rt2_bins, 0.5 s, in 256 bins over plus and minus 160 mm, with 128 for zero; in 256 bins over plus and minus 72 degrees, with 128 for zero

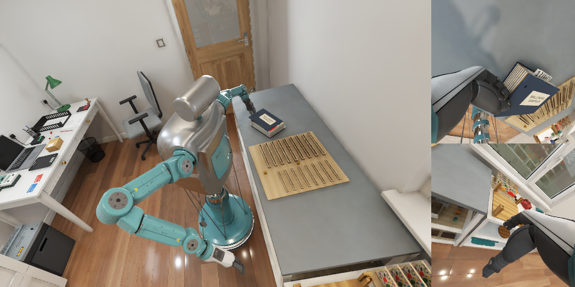R 323 -467 163, 0 0 -100, 100 0 0, 96, tips 15 -12 123, 21 106 124, 4 106 125. L 140 624 83, 66 -75 -4, 3 -2 100, 13, tips 15 -33 124, 22 -61 125, 4 -61 125. Base. Camera 549 -661 1076, -40 61 -68, 91 37 -20

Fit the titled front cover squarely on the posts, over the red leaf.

0 128 128 128 128 128 128 0 128 128 128 128 128 128 128 128 128 124 128 141 128 128 128 221 128 128 128 128 128 128 128 128 128 128 128 128
